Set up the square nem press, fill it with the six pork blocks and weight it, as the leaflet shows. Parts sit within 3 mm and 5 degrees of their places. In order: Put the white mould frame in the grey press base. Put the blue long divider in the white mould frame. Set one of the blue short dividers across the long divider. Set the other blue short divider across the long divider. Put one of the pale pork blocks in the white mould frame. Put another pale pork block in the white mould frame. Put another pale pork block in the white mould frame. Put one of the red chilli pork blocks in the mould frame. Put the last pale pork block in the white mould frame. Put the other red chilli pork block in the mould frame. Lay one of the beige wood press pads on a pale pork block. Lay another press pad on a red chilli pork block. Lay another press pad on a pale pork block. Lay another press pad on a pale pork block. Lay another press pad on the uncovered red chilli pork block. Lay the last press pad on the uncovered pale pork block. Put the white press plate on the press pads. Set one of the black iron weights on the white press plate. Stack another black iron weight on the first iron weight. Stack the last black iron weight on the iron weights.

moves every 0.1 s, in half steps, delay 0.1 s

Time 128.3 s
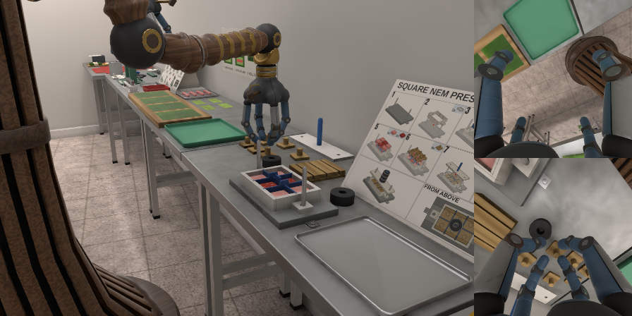C520 R518587542500600499469501595037t500470679i526500679m500526679r475500679e446512465 L417524609500600500564500423195t500610679i610500679m500390679r390500679e318471633

R506504534t500501500i498500500m500498500r501500500
R504506524502502499500t500500501i500499500m500501500
R503512514t500504499i498500499m500498499r502500499
R502514506t500501500i501500500m500501500r499500500
R500514500t500501500i499500500m500499500r501500500
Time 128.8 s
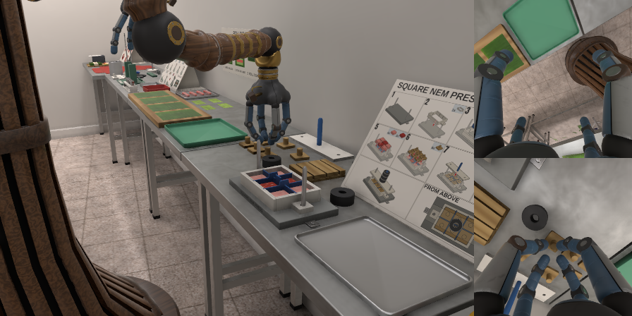C520 R519590549500600499470501595029t500475678i522500678m500523678r478500678e457510466 L417524609500600500564500423195t500610679i610500679m500390679r390500679e318471633

R499510498t500503499i495500498m500496498r504500498
Rt500499500i501500500m500501500r499500500
Rt500503499i497500499m500496499r503500499
Rt500500501i504500502m500503502r497500502
hold
R499504498r497500501
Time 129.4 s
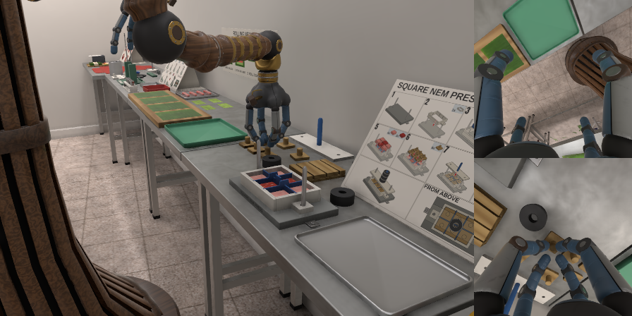C520 R519591550500600500470500595026t500476678i522500678m500522678r479500678e457510466 L417524609500600500564500423195t500610679i610500679m500390679r390500679e318471633

R499516498
R501522496
R501522496
R499518498t500505500i495500500m500495500r504500500
R499512498
